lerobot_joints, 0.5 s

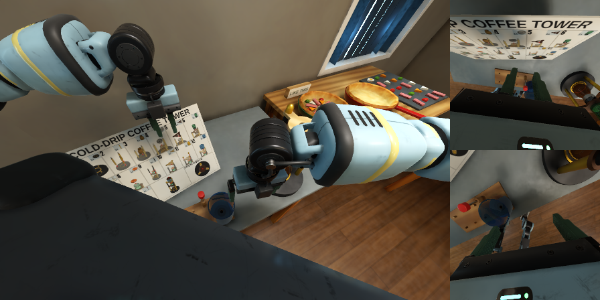R joints 115 12 -98 115 -90 82 -109, 345 11 949, 0 -1 -100, 53 -85 0, 110. L joints 125 65 -94 122 100 -94 99, 404 300 1042, 0 0 -100, 67 -74 0, 32. Torso joints 449. Base. Head 20 52. Camera 160 26 1356, 58 21 -78, 34 -94 0
{"right_j1.pos": 115.1, "right_j2.pos": 11.8, "right_j3.pos": -98.2, "right_j4.pos": 114.5, "right_j5.pos": -89.8, "right_j6.pos": 82.0, "right_j7.pos": -109.3, "right_grip.pos": 100, "left_j1.pos": 125.4, "left_j2.pos": 64.9, "left_j3.pos": -94.0, "left_j4.pos": 121.9, "left_j5.pos": 99.7, "left_j6.pos": -94.2, "left_j7.pos": 99.2, "left_grip.pos": 29, "t1.pos": 448.8, "forward.pos": 0.0, "left.pos": 0.0, "turn_left.pos": 0.0, "pan.pos": 20.2, "tilt.pos": 51.6}

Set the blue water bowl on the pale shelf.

{"right_j1.pos": 109.8, "right_j2.pos": -3.2, "right_j3.pos": -101.8, "right_j4.pos": 105.4, "right_j5.pos": -94.9, "right_j6.pos": 79.0, "right_j7.pos": -107.3, "right_grip.pos": 100, "left_j1.pos": 125.4, "left_j2.pos": 64.7, "left_j3.pos": -94.0, "left_j4.pos": 121.8, "left_j5.pos": 99.7, "left_j6.pos": -94.2, "left_j7.pos": 99.3, "left_grip.pos": 29, "t1.pos": 448.7, "forward.pos": 0.1, "left.pos": -0.2, "turn_left.pos": 0.0, "pan.pos": 20.1, "tilt.pos": 51.6}
